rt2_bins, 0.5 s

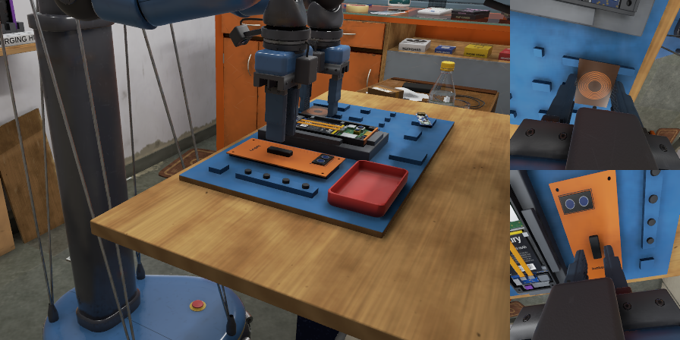R 460 -117 59, 0 0 -100, 0 -100 0, 26. L 418 131 29, 0 0 -100, -100 0 0, 50. Base. Camera 771 -738 296, -45 79 -40, 86 50 2

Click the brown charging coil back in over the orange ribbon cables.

0 128 128 128 128 128 128 184 131 122 154 128 128 128 152 128 128 128
